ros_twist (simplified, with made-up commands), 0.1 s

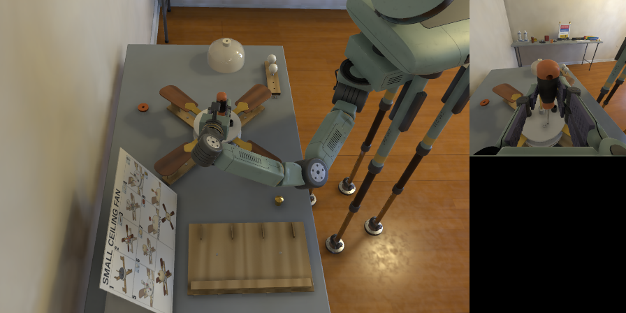R 697 -56 1051, -50 -82 -28, -85 52 0, 32. Base. Camera 1072 823 2042, -27 -54 -79, -92 39 5

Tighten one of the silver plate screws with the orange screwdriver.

twist: {linear: {x: 0.008, y: -0.009, z: -0.006}, angular: {x: 0.00, y: 0.00, z: 0.00}}
gripper: {position: 0.021}
cmd_vel: {linear: {x: 0.000, y: 0.000}, angular: {z: 0.00}}
